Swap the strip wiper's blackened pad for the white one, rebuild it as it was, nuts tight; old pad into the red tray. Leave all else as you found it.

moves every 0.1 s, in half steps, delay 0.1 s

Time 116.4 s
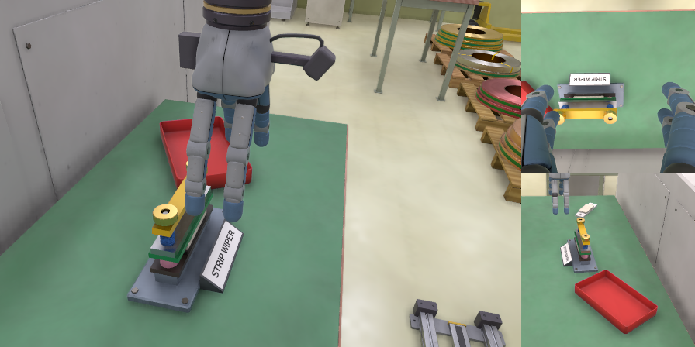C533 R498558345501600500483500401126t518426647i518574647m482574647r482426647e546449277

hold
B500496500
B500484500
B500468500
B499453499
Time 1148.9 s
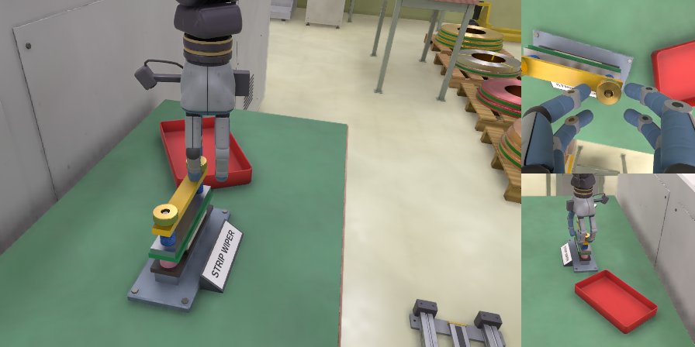C533 R488576376500600500490500599040t519472647i518528647m482528646r482472647e540455323

Rm500495500
Rt500506500i500495500m500495500r500505500
Rt500505500i500495500m500495500r500505500
Ri500495500r500505500
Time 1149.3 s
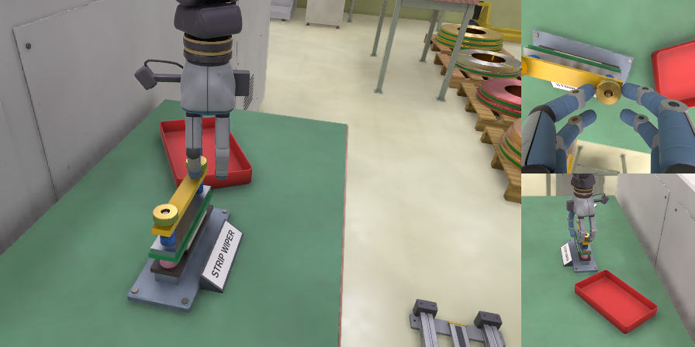C533 R488576376500600500489500599029t519478647i518523647m482522646r482477647e540455323

Rt500503499i500496499m500497499r500503499
Rt500507497i500490496m500492497r500508497
Rt500511495i500484494m500487495r500513495
Rt500511495i500484494m500488495r500512495
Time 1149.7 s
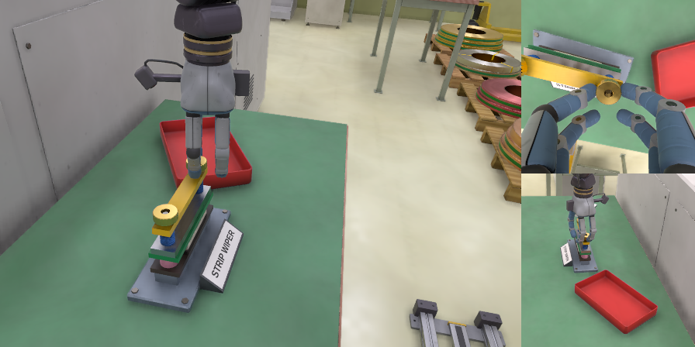C533 R488576376500600500489500599025t519481647i518521646m482516645r482484645e540455323

R500500502500496500500t500513496i500482494m500490497r500510497
R500498502500486502500m500495499r500505499
R501498506500468502500
R499498508500448500500t500511496i500484495m500499500r500501500
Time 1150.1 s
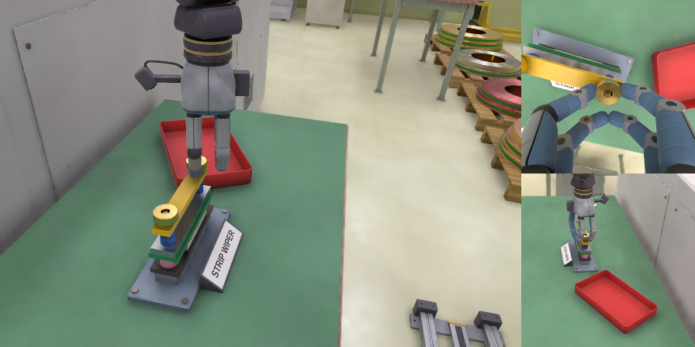C533 R488576376500600500483500599024t519481647i518521646m482506642r482493642e540455323

R495500511500428500500t499508497i500488496m500503501r500497501
R491500513502408500500t499507498i500491498m500505502r500495502
R491500513502394500500t499505498i500493498m500507502r500493502
R489500511502388500500t499504499i500495499m500507502r500493502
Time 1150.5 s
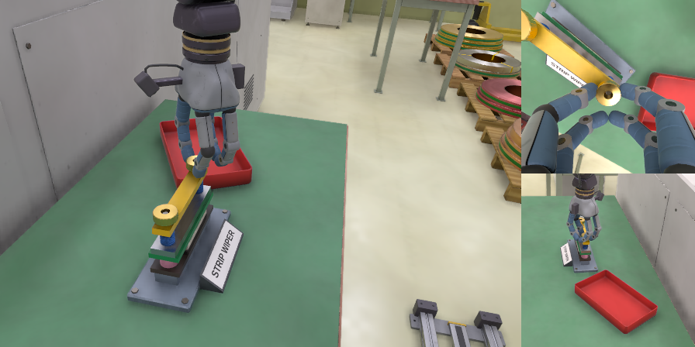C533 R486576379500600500435500576024t519480647i518521647m482509643r482490644e539456325

R485500510500388500500i500496499m500506502r500494502
R485498508500388500500i501495499m500503501r500497501
R482500504500388500500t499507497i501492497m500498499r500502499
R482500498502388502500t499509497i501490497m500496498r500504498
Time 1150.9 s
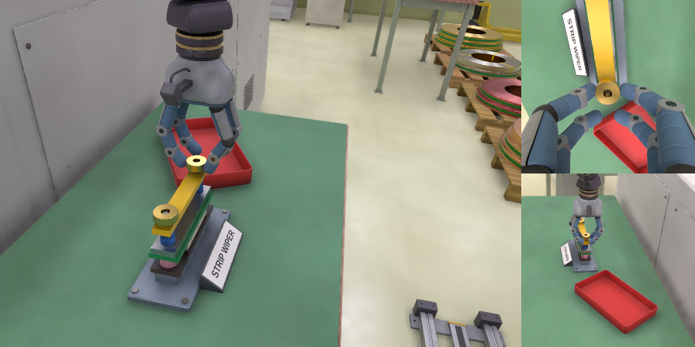C533 R484576380500600500400500508025t519480647i518521647m482515645r482484645e537458326

R481500496502388502500i501491497
R485500492502388500500t499511496i501488496m500494498r500506498
R485500492502388500500t499512496i501486496m500494498r500507498
R487500489500388500500i501487496r500505499
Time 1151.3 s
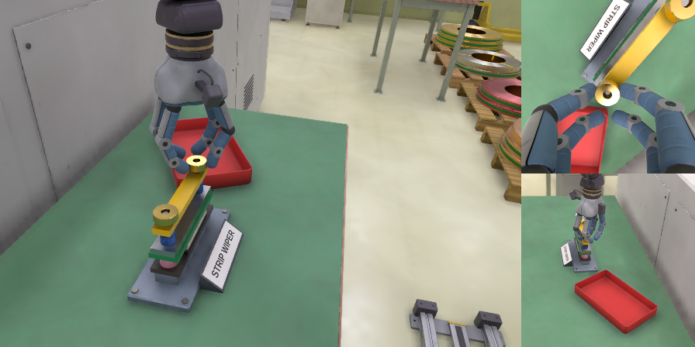C533 R481576379500600501424500435024t519480647i518520646m482510643r482489643e536458325

R490500485500390500500t499510497i501489497m500499500r500501500
R490500485500390502500i501490497m500502501r500498501
R496500482500388502500t499507498i501494498m500506502r500494502
R500500482500388500500t499507498i501495498m500506502r500494502
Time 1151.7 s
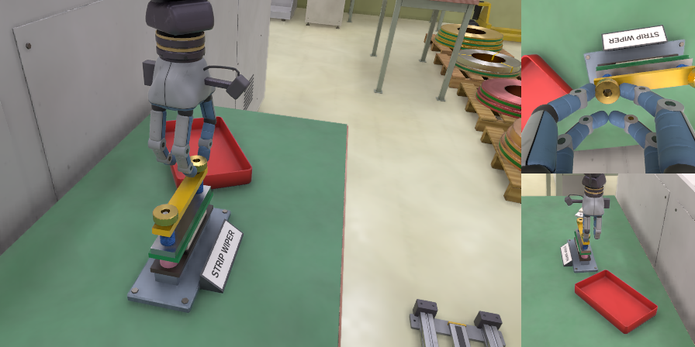C533 R479576377500600500481500402025t519480647i518520647m482508643r482492643e535458324

R500500484502398500500t499506498i501496499m500506502r500494502
R505500487500418500500i501495499
R505500489500446500500t500508497i501491497m500499499r500501499
R504500496500474500500t500510496i501489496m500495498r500505498
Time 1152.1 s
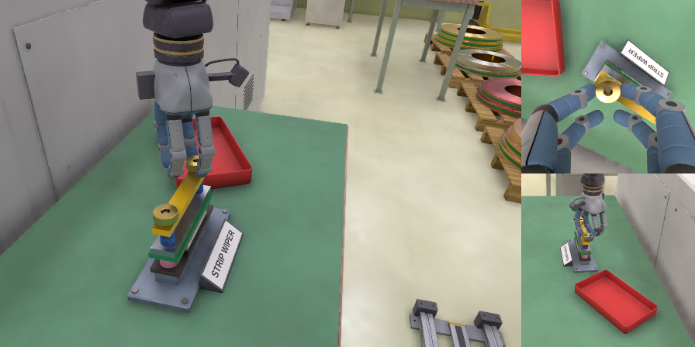C533 R479576374500600500553500415025t518480647i518521647m482515645r482485645e536457322

Ri501488496m500494498
Rt499513496i501487496m500493498r500506498
Ri501486495r500505498
R500500500500504500500t500507498i500493498m500499499r500501499
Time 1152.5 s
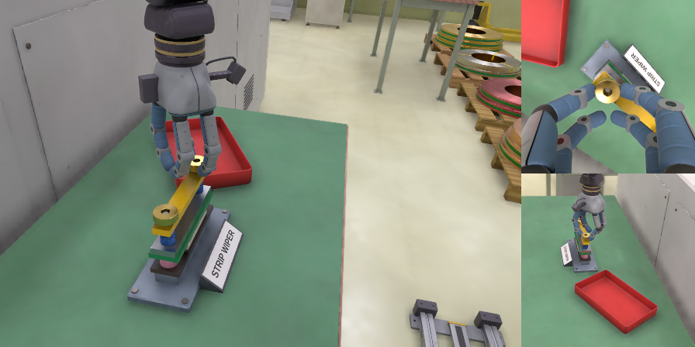C533 R480576373500600500558500419024t519480647i518520646m482508643r482491643e536457322

R500500500500510500500t501500500i500500501m500503501r500497501
R498500502500522500500t500499500i500501500m500504501
R498500504500536500500m500504501r500496501
R497500508500558500500t500500499i500501499m500503500
